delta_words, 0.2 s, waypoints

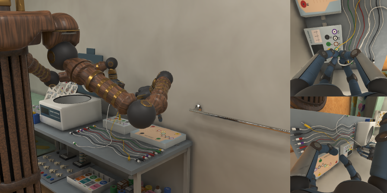R -53 484 1646, -52 70 49, 13 -50 86, 12, tips 0 -16 163, 146 0 157, 1 16 163, -146 0 158. L -209 563 2059, 6 100 -1, -8 -1 -100, 5, tips 0 13 178, 12 0 178, 0 -12 178, -13 -2 178. Base. Camera 755, 0 24 97, 100 1 0

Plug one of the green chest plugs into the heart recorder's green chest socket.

R right 0 close 1t500501500i500500500m500500500r500500501 L left 9 down 19 away 32 ccw 5 tipleft 3 close 5t500465472i452500454m500548454r549502453 B500500500
